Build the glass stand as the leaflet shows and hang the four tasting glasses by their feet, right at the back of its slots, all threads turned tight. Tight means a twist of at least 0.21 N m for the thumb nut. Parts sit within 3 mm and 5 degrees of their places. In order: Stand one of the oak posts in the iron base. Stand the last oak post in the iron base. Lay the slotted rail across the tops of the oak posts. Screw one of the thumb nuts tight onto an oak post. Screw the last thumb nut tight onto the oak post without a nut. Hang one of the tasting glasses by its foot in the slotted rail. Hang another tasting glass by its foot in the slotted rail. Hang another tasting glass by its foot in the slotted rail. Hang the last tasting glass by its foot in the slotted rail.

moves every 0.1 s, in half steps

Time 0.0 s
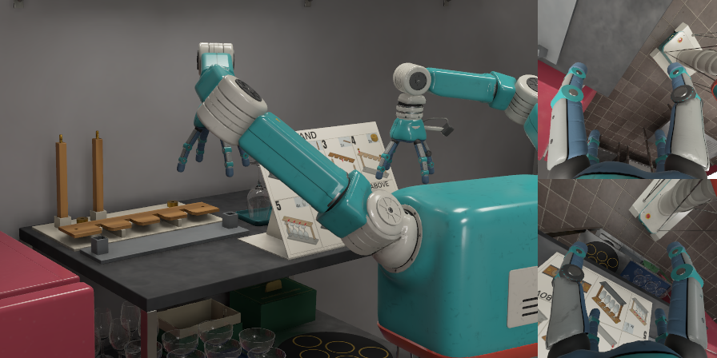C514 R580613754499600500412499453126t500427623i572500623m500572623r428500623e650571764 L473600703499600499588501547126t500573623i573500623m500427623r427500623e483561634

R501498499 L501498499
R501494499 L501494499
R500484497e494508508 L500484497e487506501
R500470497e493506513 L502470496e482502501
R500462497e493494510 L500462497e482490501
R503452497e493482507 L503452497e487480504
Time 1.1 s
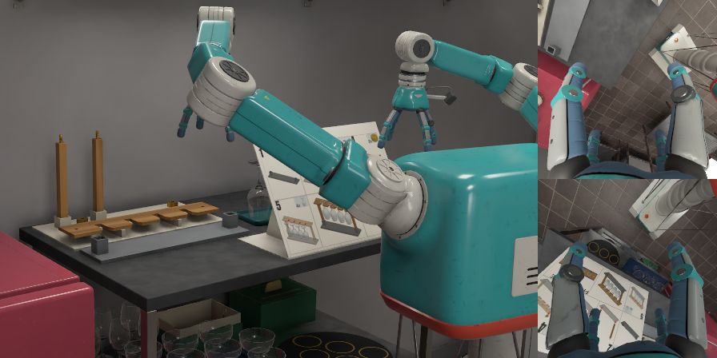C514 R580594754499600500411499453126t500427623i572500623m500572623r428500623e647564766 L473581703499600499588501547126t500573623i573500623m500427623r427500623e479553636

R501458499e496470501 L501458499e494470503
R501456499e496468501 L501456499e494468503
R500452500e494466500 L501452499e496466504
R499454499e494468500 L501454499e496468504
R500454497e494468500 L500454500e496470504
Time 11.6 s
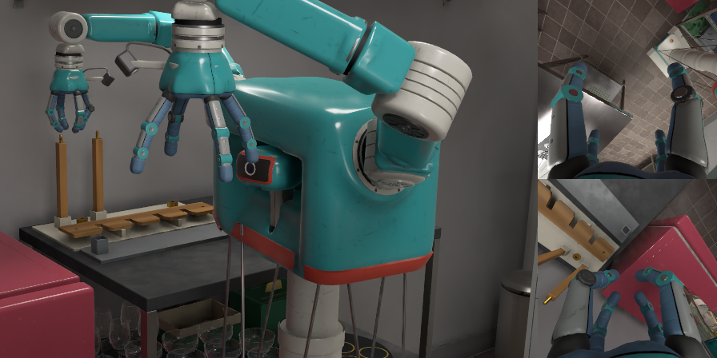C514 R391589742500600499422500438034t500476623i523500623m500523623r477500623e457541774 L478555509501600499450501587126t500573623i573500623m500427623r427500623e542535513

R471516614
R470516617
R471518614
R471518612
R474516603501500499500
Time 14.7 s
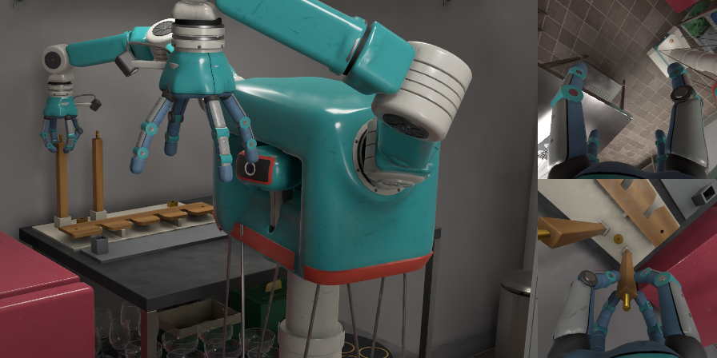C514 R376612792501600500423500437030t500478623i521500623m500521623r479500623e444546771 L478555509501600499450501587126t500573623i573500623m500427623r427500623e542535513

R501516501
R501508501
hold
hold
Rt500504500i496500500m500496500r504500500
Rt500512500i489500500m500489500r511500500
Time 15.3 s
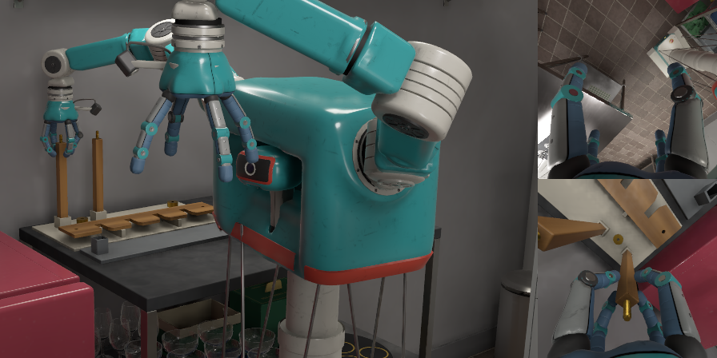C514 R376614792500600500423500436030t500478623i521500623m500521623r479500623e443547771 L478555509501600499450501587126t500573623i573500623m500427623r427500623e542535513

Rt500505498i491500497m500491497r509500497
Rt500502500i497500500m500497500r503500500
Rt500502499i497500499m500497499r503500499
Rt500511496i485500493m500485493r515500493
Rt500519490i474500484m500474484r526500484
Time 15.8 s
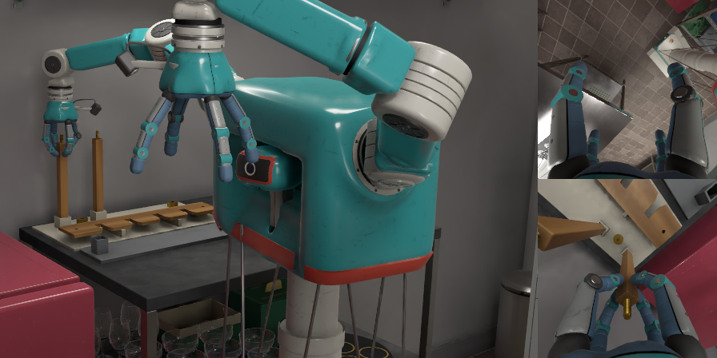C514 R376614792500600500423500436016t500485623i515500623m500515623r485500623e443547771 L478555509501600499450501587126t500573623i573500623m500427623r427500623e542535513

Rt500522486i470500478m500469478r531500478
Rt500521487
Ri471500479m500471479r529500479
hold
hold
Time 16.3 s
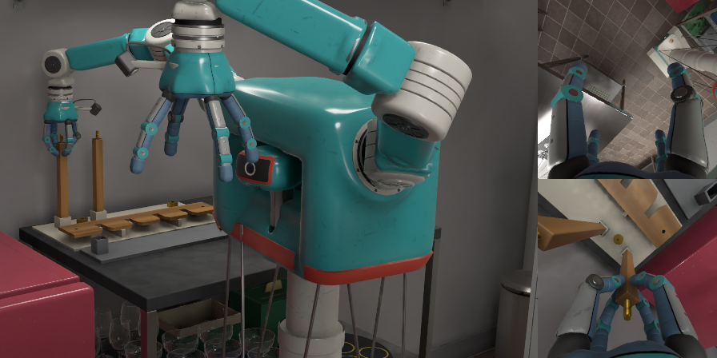C514 R376614792500600500423500436014t500487622i513500622m500514622r486500622e443547771 L478555509501600499450501587126t500573623i573500623m500427623r427500623e542535513

R503480500
R501462499501502501500
R501452499
R504450496
R509462484
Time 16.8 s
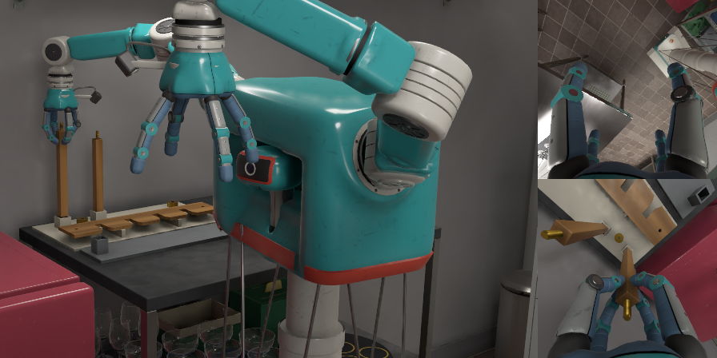C514 R376605791500600500422500437014t500487622i513500622m500514622r486500622e445545771 L478555509501600499450501587126t500573623i573500623m500427623r427500623e542535513

R517478468
R531488448
R543492427e553488517
R552494411
R557494401
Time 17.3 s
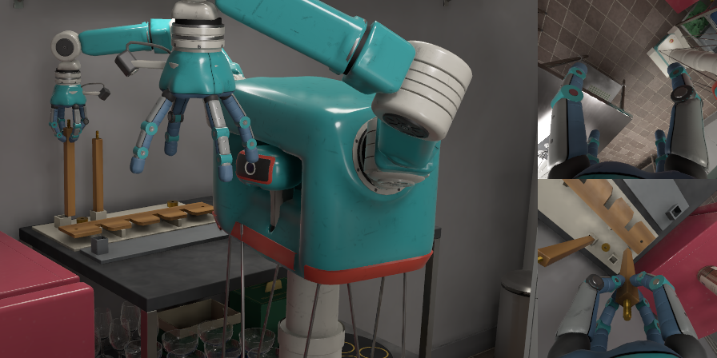C514 R385602775499600501422500437014t500487622i513500622m500514622r486500622e457542775 L478555509501600499450501587126t500573623i573500623m500427623r427500623e542535513

R559494397
R557494399
R552494408
R547494421
R539494436
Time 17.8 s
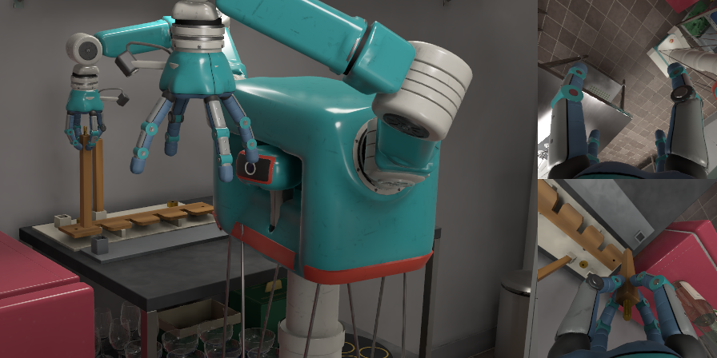C514 R399601750499600501422500437014t500487622i513500622m500514622r486500622e466539776 L478555509501600499450501587126t500573623i573500623m500427623r427500623e542535513

R531496448e505504503
R522496462
R516496473
hold
R503498497
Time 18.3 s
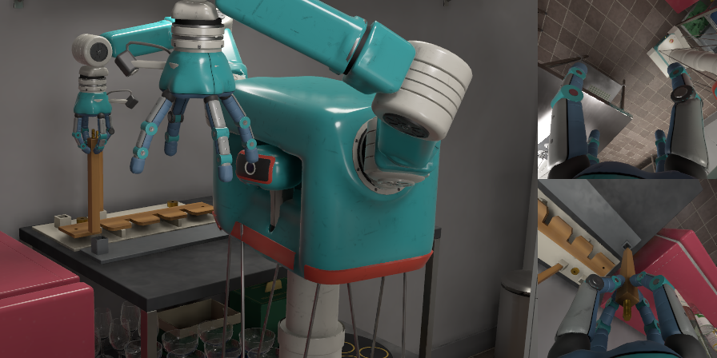C514 R404601741500600501422500437014t500487622i513500622m500514622r486500622e466539776 L478555509501600499450501587126t500573623i573500623m500427623r427500623e542535513

hold
R500498500
hold
hold
hold
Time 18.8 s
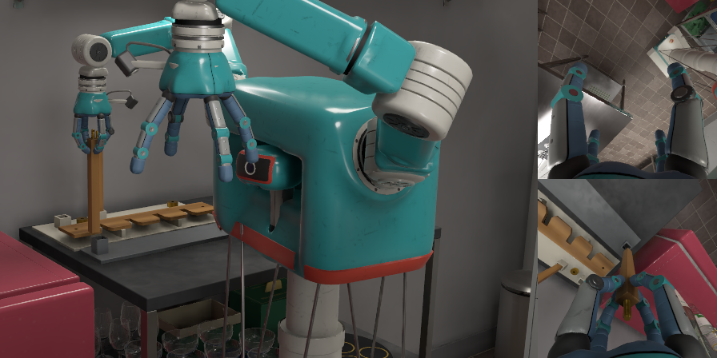C514 R404601740500600501422500437014t500487622i513500622m500514622r486500622e466539776 L478555509501600499450501587126t500573623i573500623m500427623r427500623e542535513

R504498502
R507502502
R508504501
R508504501
R510504502
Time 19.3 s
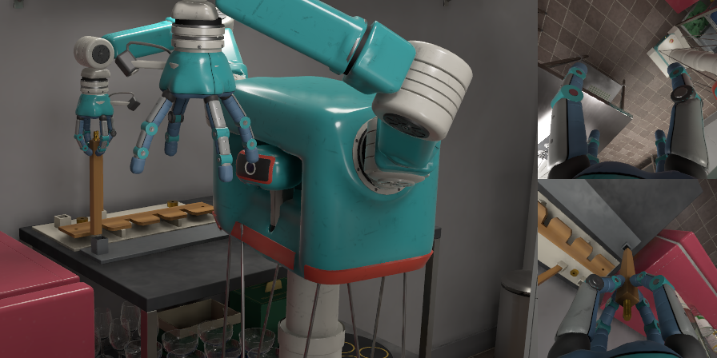C514 R405602741500600501422500437014t500487622i513500622m500514622r486500622e467539776 L478555509501600499450501587126t500573623i573500623m500427623r427500623e542535513

R510504502
R508506501
R506508500
R504508502i472501480r529501479
R501508501
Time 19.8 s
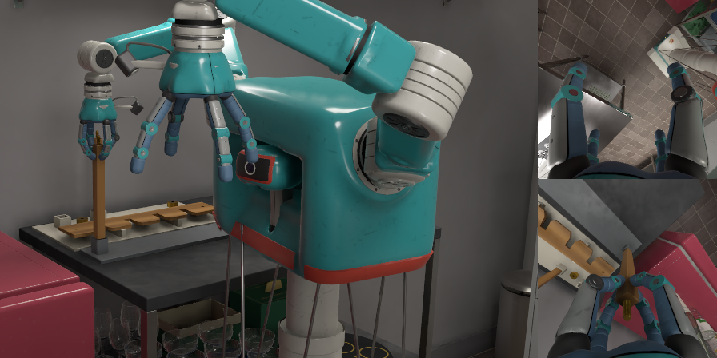C514 R407605741500600501422500437014t500487622i513500622m500514622r486500622e469539776 L478555509501600499450501587126t500573623i573500623m500427623r427500623e542535513

R501508501
R500508500
R501508499
R503508500
R501508501
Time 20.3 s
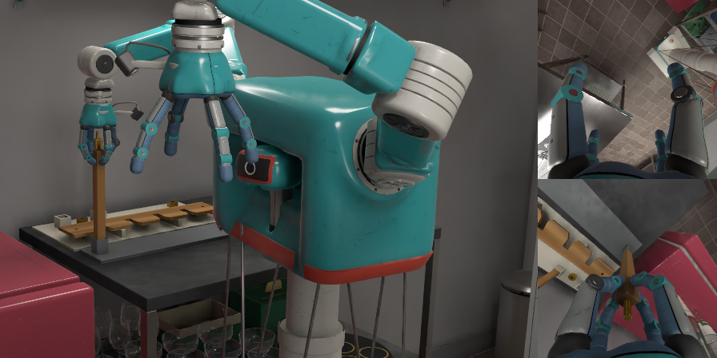C514 R407607741500600501422500437014t500487622i514500622m500514622r486500622e468539776 L478555509501600499450501587126t500573623i573500623m500427623r427500623e542535513

R501508501
R500508500
R501508499
R503508500
R501508501
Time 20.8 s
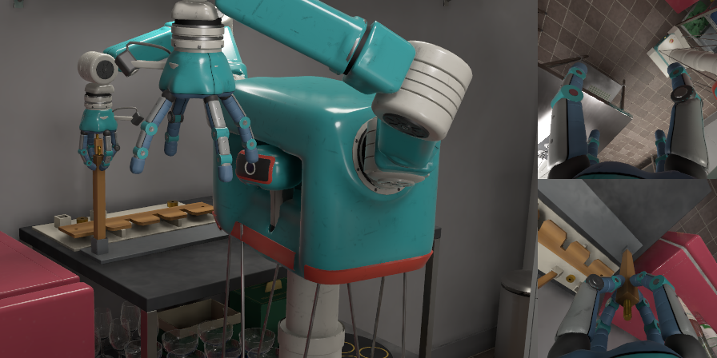C514 R407610741500600501422500437014t500487622i514500622m500514622r486500622e467539776 L478555509501600499450501587126t500573623i573500623m500427623r427500623e542535513

R501508501
R500508500
R500508500
R500506500t500521486i472501480r529501479
R503506500i472501480r529501479
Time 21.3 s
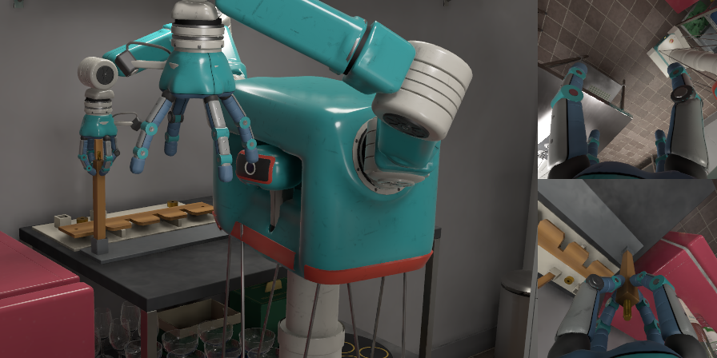C514 R407613741500600501422500437014t500487622i513500622m500514622r486500622e466539776 L478555509501600499450501587126t500573623i573500623m500427623r427500623e542535513

R503508500i472501480r529501479
R501496501i472501480r529501479
Ri472501481r529501480
R499498501i472501481r529501480
Ri472501481r529501480
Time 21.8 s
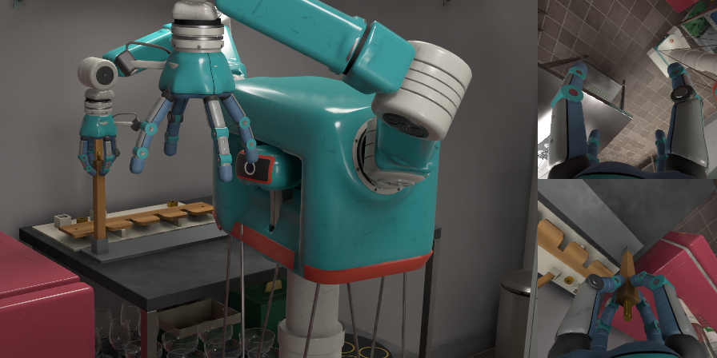C514 R407613741500600501422500437013t500487622i513500622m500514622r486500622e466539776 L477555510501600499450501587126t500573623i573500623m500427623r427500623e542535513

Ri472501480r529501479
Ri472502480r529501479
Rt500515492i479501488m500478487r521501487
R503498500t500505498i493500497m500493497r507500497
Rt500499500i501500500m500501500r499500500
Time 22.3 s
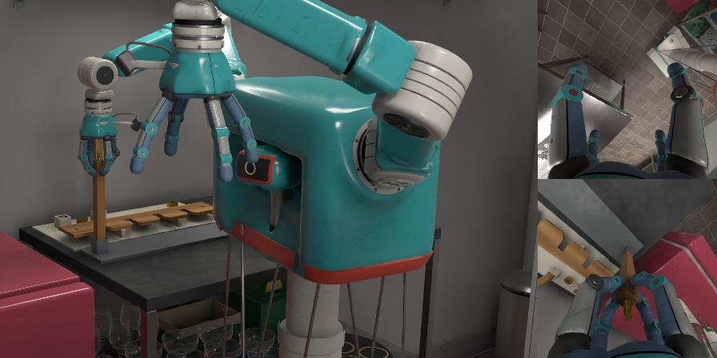C514 R407613741500600501422500437014t500487622i514500622m500514623r486500622e466538776 L478555509500600499450501587126t500573623i573500623m500427623r427500623e542535513

Rt500498500i502500500m500502500r498500500
Rt500497500i503500500m500503500r497500500
Rt500496500i504500500m500504500r496500500
Rt500491500i509500500m500509500r491500500
Rt500493500m500507500r493500500
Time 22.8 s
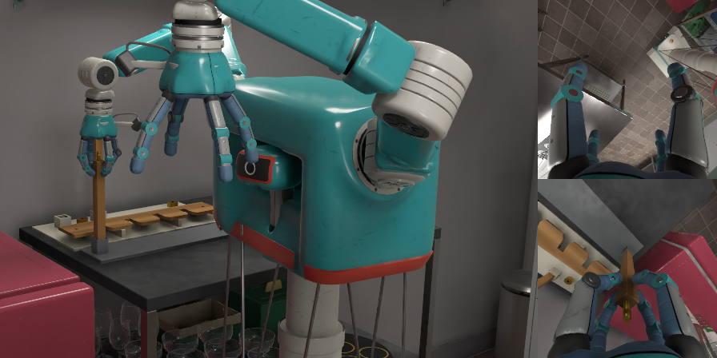C514 R407613741500600501422500437025t500481623i519500623m500519623r481500623e466538776 L478555509501600499450501587126t500573623i573500623m500427623r427500623e542535513

Ri506500500
hold
Rm500501500
Rt500499500r499500500
hold
hold
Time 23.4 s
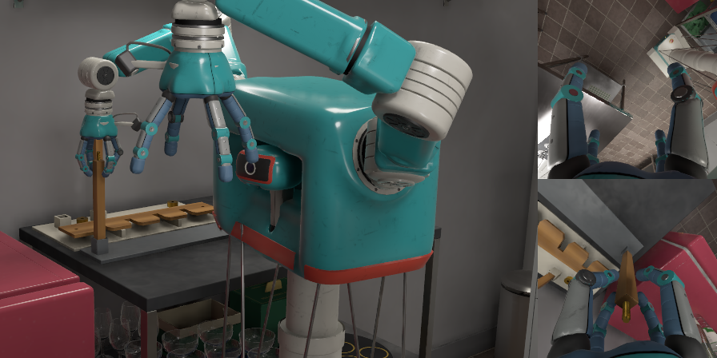C514 R407613741500600501422500437035t500475623i525500623m500524623r475500623e466538776 L478555509500600499450501587126t500573623i573500623m500427623r427500623e542535513

R500480500
R500462500500498500500
R500444503
R500436506
R499444514
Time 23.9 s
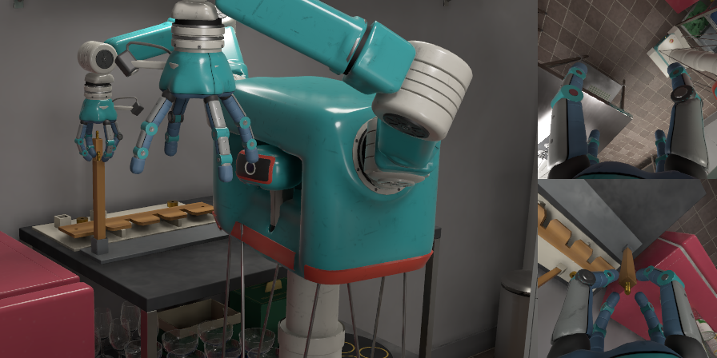C514 R407603741500600501423500436036t500475623i525500623m500524623r475500623e469538776 L478555509501600499450501587126t500573623i573500623m500427623r427500623e542535513

R495458528
R490476549
R487490570497500500500
R485498591e514506504
R481500608
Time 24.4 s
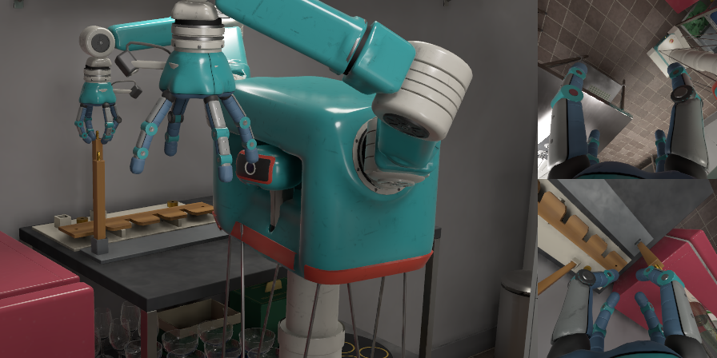C514 R404597756500600499423499437036t500475623i525500623m500524623r475500623e473538777 L478555509500600499450501587126t500573623i573500623m500427623r427500623e542535513

R479500615
R477500616
R479500615
R479500612
R481500602
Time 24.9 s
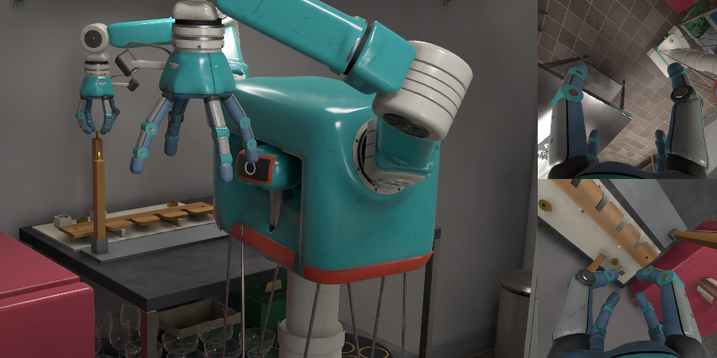C514 R399598784500600499423499437036t500475623i525500623m500524623r475500623e470539777 L478555509500600499450501587126t500573623i573500623m500427623r427500623e542535513

R485500588
R487500573
R488498559
R493498544
R497498530
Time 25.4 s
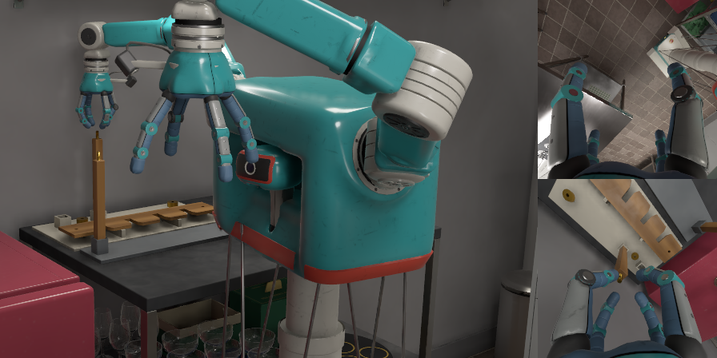C514 R395598805500600499423499436036t500475623i525500623m500524623r475500623e461542776 L478555509500600499450501587126t500573623i573500623m500427623r427500623e542535513

R498496515
hold
R500498500
hold
hold
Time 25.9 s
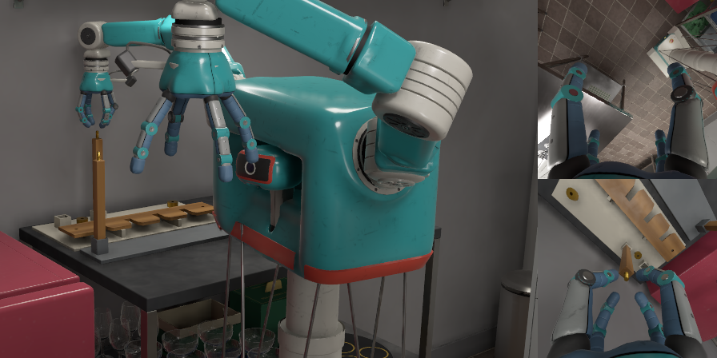C514 R395598807500600499423499436036t500475623i525500623m500524623r475500623e459542776 L478555509500600499450501587126t500573623i573500623m500427623r427500623e542535513

R501512501503502500500t500503500i497500500m500498500r503500500
R501526501t500505498i492500497m500492497r508500497
R501540501t500502500i498500500m500498500r502500500
R501548501t500506498i490500496m500490496r510500496
R503548500t500499501i502500501m500502501r498500501
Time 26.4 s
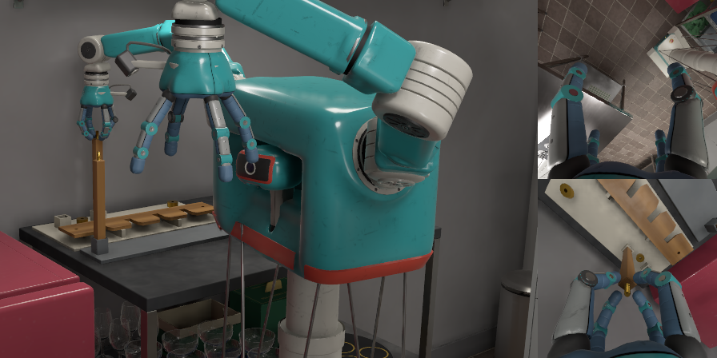C514 R395608808500600500422500437024t500480622i518500621m500518621r482500621e459543776 L478555509500600499450501587126t500573623i573500623m500427623r427500623e542535513

R503540500t500504498i493500497m500492497r507500497
R503530500t500497501i505500502m500505502r495500502
R501520501t500498501i504500502r496500502
Rt500497502
hold
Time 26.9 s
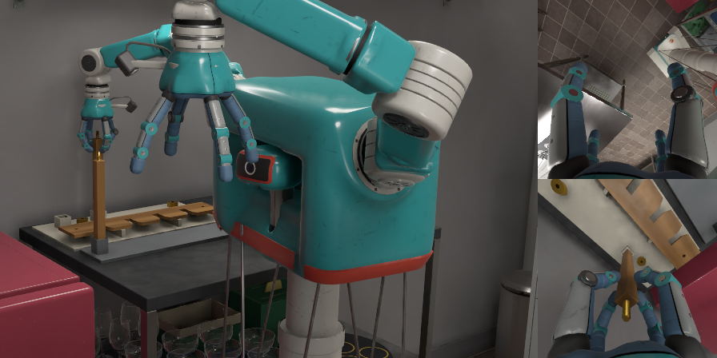C514 R395614808500600500422500437030t500478623i521500623m500521623r478500623e458543776 L478555509501600499450501587126t500573623i573500623m500427623r427500623e542535513

hold
Rt500508500i492500500m500493500r508500500
Rt500506499i495500499m500495499r505500499
Rt500509496i487500494m500487495r514500494
Rt500505500i495500500m500496500r505500500
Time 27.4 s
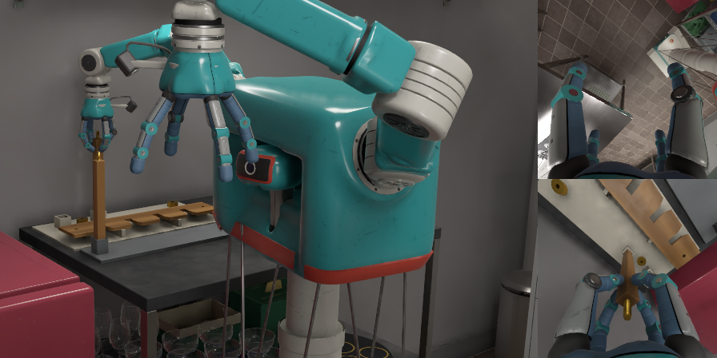C514 R395614808500600500422500437019t500484622i516500622m500516622r484500622e458543776 L478555509501600499450501587126t500573623i573500623m500427623r427500623e542535513

Rt500501501i502500501m500502501r498500501
Rt500505497i491500496m500492496r509500496
Rt500513491i479500486m500479487r521500486
R500500500t500519487i472500480m500472480r528500480
Rt500517489i474500482m500474482
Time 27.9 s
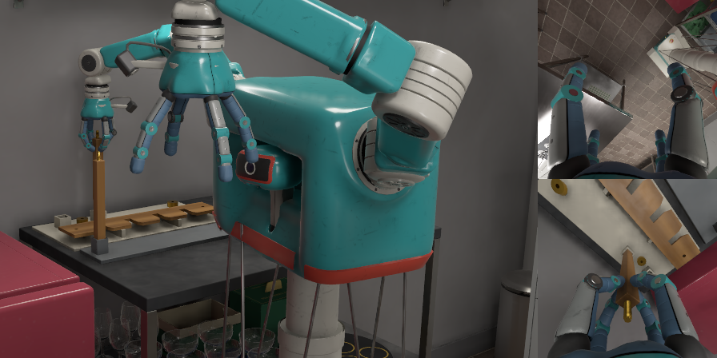C514 R395614808500600500422500437014t500487621i514500621m500514621r486500621e457543776 L478555509501600499450501587126t500573623i573500623m500427623r427500623e542535513

Rr526500483
Ri475500483m500475483
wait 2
R501480501
R500462500
R501450499500498500500
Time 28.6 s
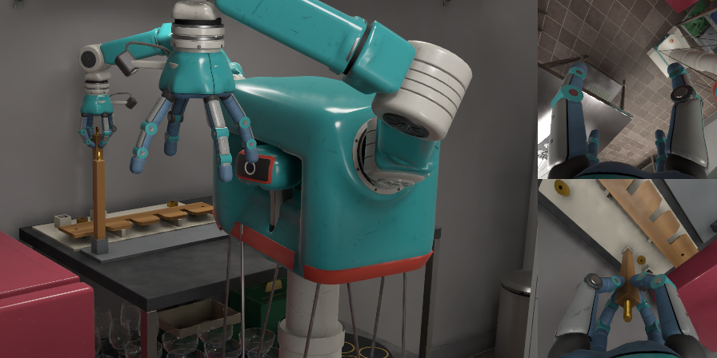C514 R395612808500600500422500437014t500487621i514500621m500514621r486500621e458543776 L477555509501600499450501587126t500573623i573500623m500427623r427500623e542535513

R503448495e514500504
R507456481500498500500
R511466464500496500500
R518468442
R523466421499498499500
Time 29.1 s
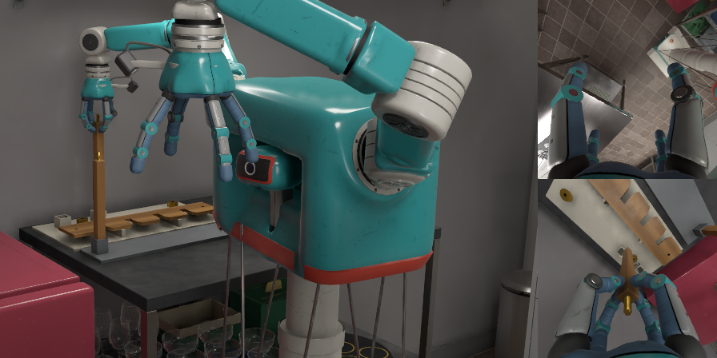C514 R397600800500600501424500435014t500487621i514500621m500514621r486500621e465541777 L477555510501600499450501587126t500573623i573500623m500427623r427500623e542535513

R528462408497494500500
R530460404497492500500
R527462409
R523468421500498500500
R518472436
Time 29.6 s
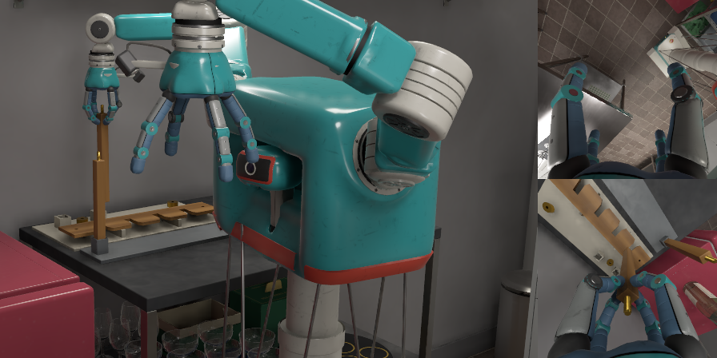C514 R404591776500600500427500432014t500487621i514500621m500514621r486500621e476538777 L478555509501600499450501587126t500573623i573500623m500427623r427500623e542535513

R516478449
R512484462
R509488474
R505492488
R503496497499500499500
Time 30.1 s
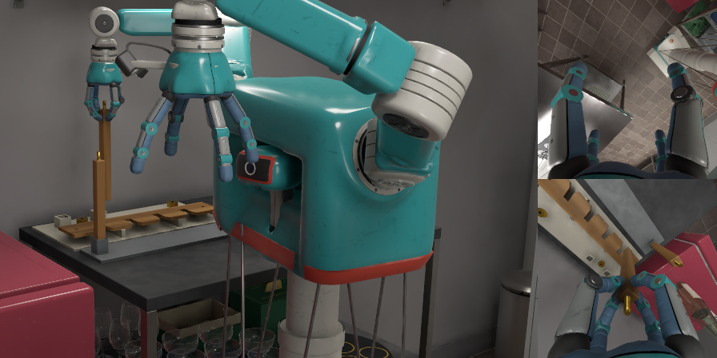C514 R406587767500600500427500432014t500487621i514500621m500514621r486500621e478537776 L478555509501600499450501587126t500573623i573500623m500427623r427500623e542535513

hold
R500498500
hold
hold
B496500504
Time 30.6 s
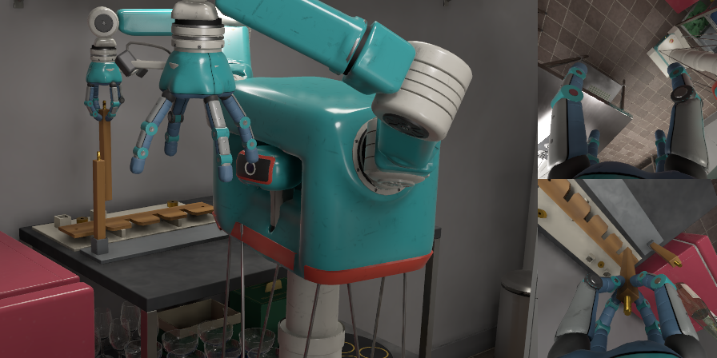C514 R406587766501600500427500432014t500487621i514500621m500514621r486500621e478537776 L478555509501600499450501587126t500573623i573500623m500427623r427500623e542535513

B484500514
Rt500516490r526501482 B469499530
R511494506 L517492507 B457499542
R509494505 B451500547
B453501549
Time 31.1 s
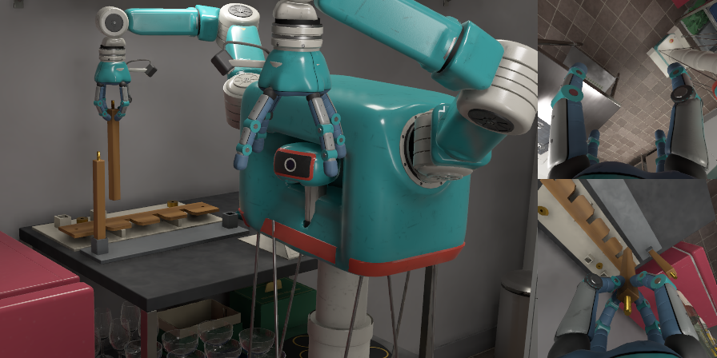C514 R412587766500600500434500425014t500487621i514500621m500514621r487500621e481537782 L510555518500600499442501581126t500573623i573500623m500427623r427500623e568535525

R494500495 B461501547
B475501535
R497500499
hold
R496498498 L490500495
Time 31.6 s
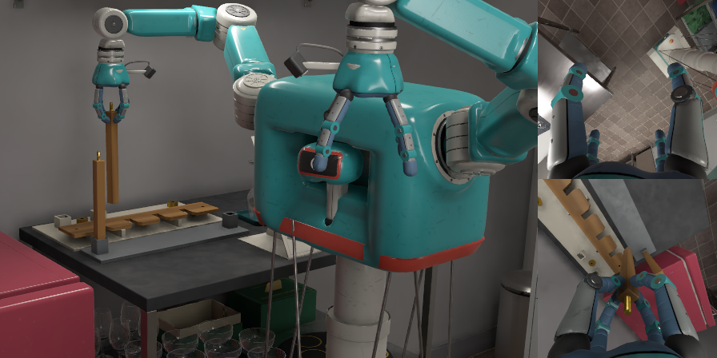C514 R411587760500600500440500420014t500487621i514500621m500514621r487500621e479537783 L527555520501600499436501577126t500573623i573500623m500427623r427500623e590535535

hold
L505496504
hold
hold
hold
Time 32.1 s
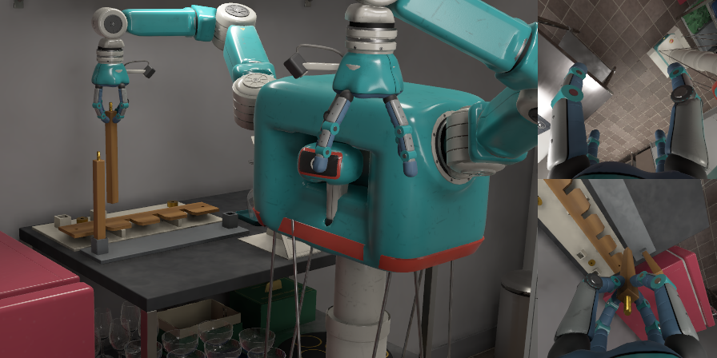C514 R411587760500600500440500420014t500487621i514500621m500514621r487500621e479537782 L527555520501600499436501576126t500573623i573500623m500427623r427500623e590535535

B498500498
B488500489
B473501474
R511496510 L508494509 B459501461
B450500454
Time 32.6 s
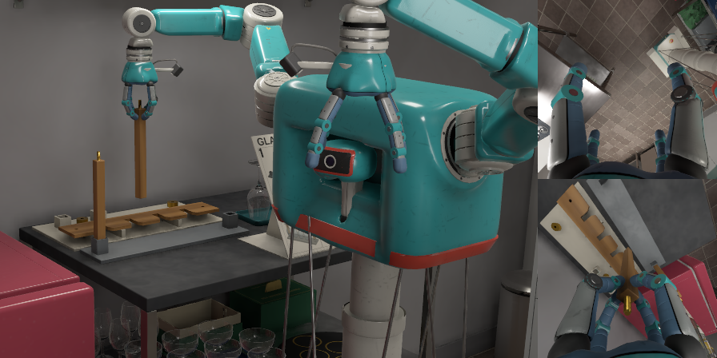C514 R426587774501600500435501424014t500487621i514500621m500514621r487500621e496537792 L526556527501600499441501580126t500573623i573500623m500427623r427500623e590535539

R506496505 L505494504 B445499446
B445499440
L494500499 B451499441
B462498450
B475498461
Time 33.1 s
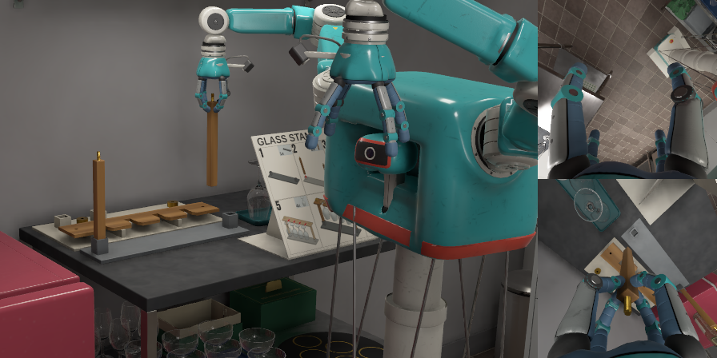C514 R469587809500600500424500435014t500487621i514500621m500514621r487500621e537537814 L528555549500600499454501589126t500573623i573500623m500427623r427500623e592535549

hold
R493498496 L494500497
R493498493 L500500494
hold
hold
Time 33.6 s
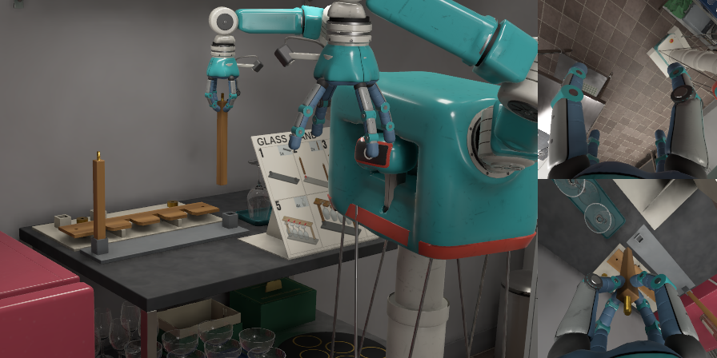C514 R473587812500600500422500438014t500487621i514500621m500514621r487500621e544537817 L524555551501600499457501590126t500573623i573500623m500427623r427500623e588535550

hold
Ri475501483m501475484r526501481
hold
hold
hold
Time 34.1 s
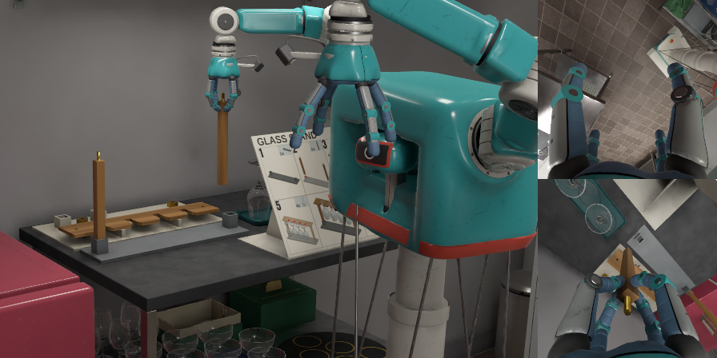C514 R473587812500600500422500438014t500487621i514500621m500514621r487500621e544537817 L524555551500600499457501590126t500573623i573500623m500427623r427500623e589535550

R507506484
R511516466500498500500
R515526453
R515534450
R513536457
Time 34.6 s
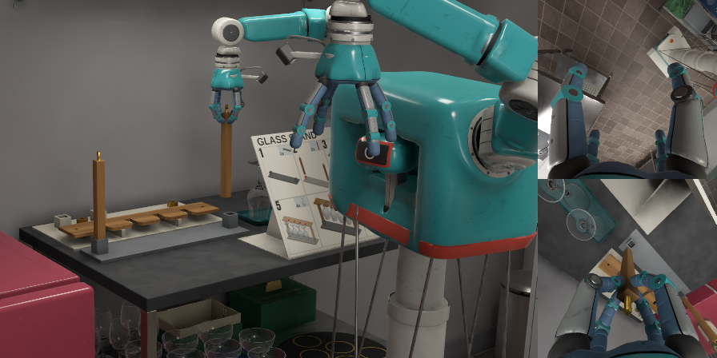C514 R475593804500600500422500437014t500487621i514500621m500514621r487500621e546536817 L524555551500600499457501590126t500573623i573500623m500427623r427500623e588535550

R509534467499500501500
R507530481
R506524491
R503514497
hold
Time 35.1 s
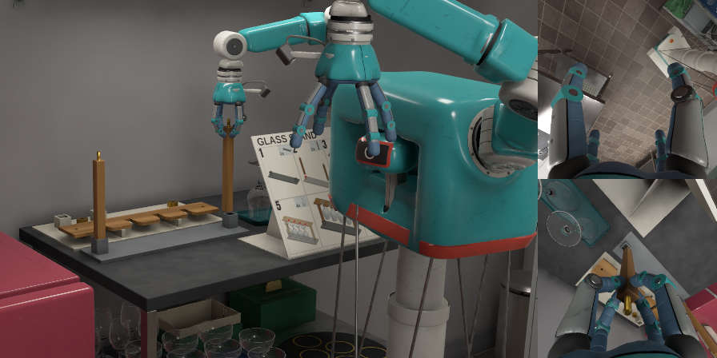C514 R476601799500600500422500437014t500487621i514500621m500514621r487500621e546536817 L524555551500600499457501590126t500573623i573500623m500427623r427500623e588535550

hold
hold
hold
R501498501
R506500503
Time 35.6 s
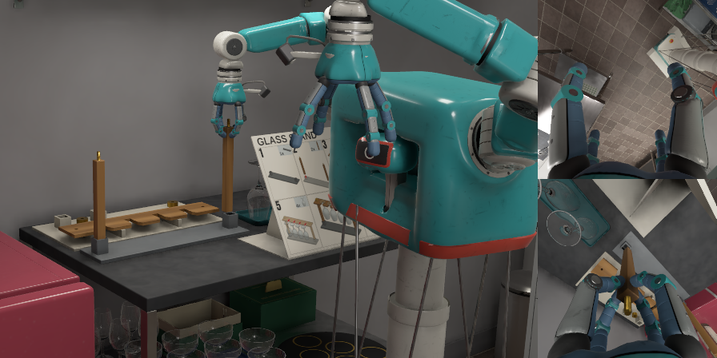C514 R477601799500600500422500437014t500487621i514500621m500514621r487500621e546536817 L524555551500600499457501590126t500573623i573500623m500427623r427500623e588535550

R509502506
R509502506
R507504504
R506506503
R504508501
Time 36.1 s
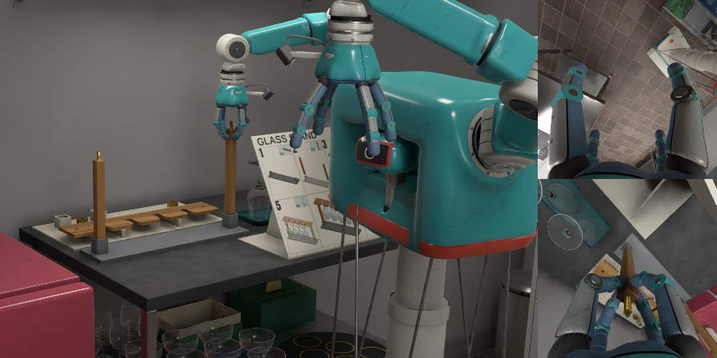C514 R478603800500600500422500437014t500487621i514500621m500514621r487500621e547536816 L524555551500600499457501590126t500573623i573500623m500427623r427500623e588535550

R504508501
R501508501
R500508500
R500508500
R503508500
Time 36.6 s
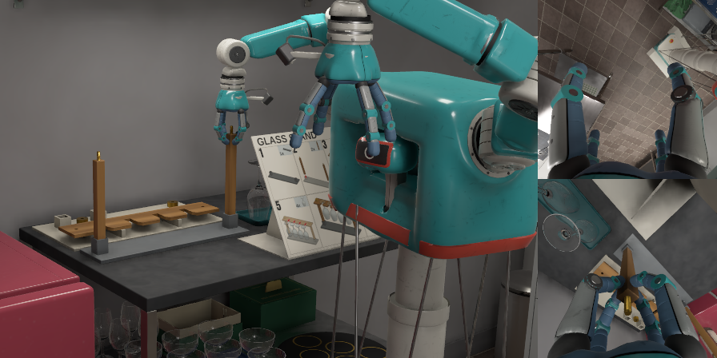C514 R478606800500600500422500437014t500487621i514500621m500514621r487500621e547536816 L524555551500600499457501590126t500573623i573500623m500427623r427500623e588535550

R503508500
R500508500
R500508500
R501508501
R501508501
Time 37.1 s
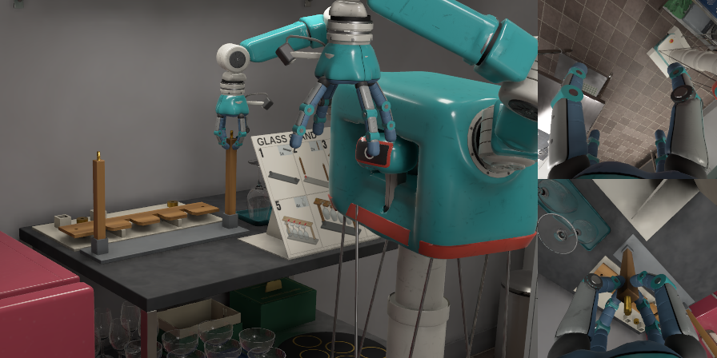C514 R478609800500600500422500437014t500487621i514500621m500514621r487500621e546536817 L524555551500600499457501590126t500573623i573500623m500427623r427500623e588535550

R500508500
R501508499
R501508499
R501508501
R501508501
